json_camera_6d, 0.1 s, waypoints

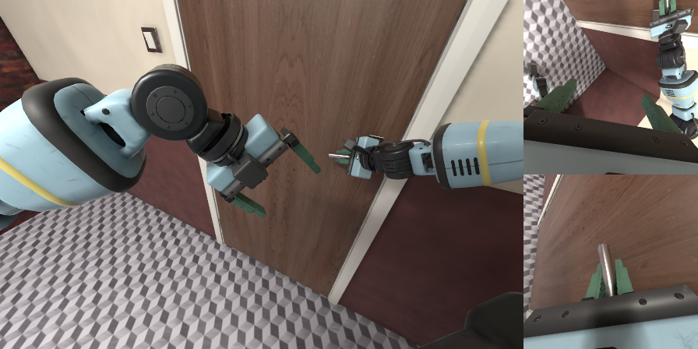R 257 -60 661, -29 -13 95, 20 -98 -7, 16. L 39 24 338, 65 50 57, 72 -64 -26, 110. Camera 1353, 0 -80 -61
{"right": {"position": [0.257, -0.060, 0.661], "rotation": [-0.936, -0.172, -0.309, 0.202, -0.977, -0.069], "gripper": 0.016}, "left": {"position": [0.039, 0.024, 0.338], "rotation": [-0.232, -0.578, 0.783, 0.722, -0.641, -0.260], "gripper": 0.110}}

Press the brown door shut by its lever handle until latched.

{"right": {"position": [0.250, -0.071, 0.650], "rotation": [-0.922, -0.201, -0.332, 0.243, -0.966, -0.090], "gripper": 0.058}, "left": {"position": [0.038, 0.024, 0.341], "rotation": [-0.233, -0.575, 0.784, 0.724, -0.641, -0.256], "gripper": 0.110}}
